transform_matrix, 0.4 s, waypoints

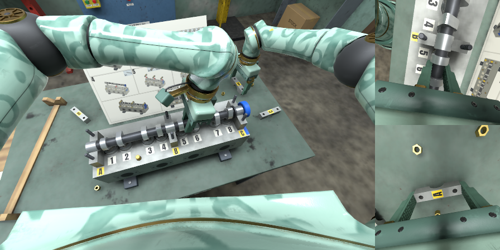R 616 -258 21, -1 -1 -100, 95 31 -1, 89. L 358 -16 144, -9 22 -97, 98 21 -4, 23. Base. Head -3 61. Camera 147 -4 519, 48 -3 -87, -6 -100 0
right matrix: -0.311 0.950 -0.007 0.616 0.950 0.311 -0.009 -0.258 -0.007 -0.010 -1.000 0.021; gripper: 0.089
left matrix: -0.200 0.976 -0.087 0.358 0.952 0.215 0.218 -0.016 0.231 -0.039 -0.972 0.144; gripper: 0.023
base: 0.000 0.000 0.000
head: -0.060 1.063

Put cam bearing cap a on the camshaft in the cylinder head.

right matrix: -0.303 0.953 -0.008 0.616 0.953 0.303 -0.009 -0.258 -0.006 -0.010 -1.000 0.030; gripper: 0.079
left matrix: -0.200 0.976 -0.087 0.358 0.952 0.215 0.218 -0.016 0.231 -0.040 -0.972 0.141; gripper: 0.060
